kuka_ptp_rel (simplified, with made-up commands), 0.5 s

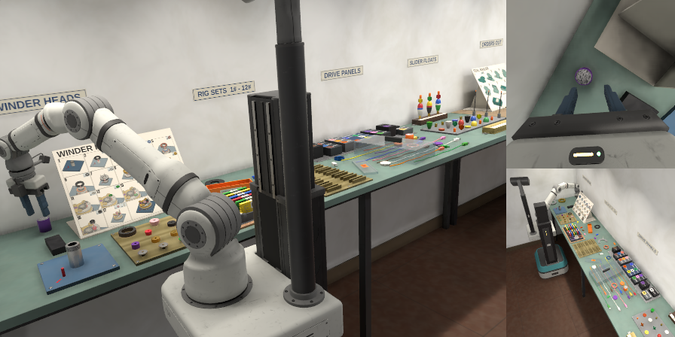R joints 60 49 61 -8 69 80, 378 -619 71, -9 -9 -99, -67 74 0, 51. Torso joints 383. Base. Camera 374 770 509, -47 -83 -28, -85 51 -8

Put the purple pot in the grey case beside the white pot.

PTP_REL {A1 -0.13, A2 2.19, A3 -3.81, A4 -4.30, A5 0.39, A6 -2.00}
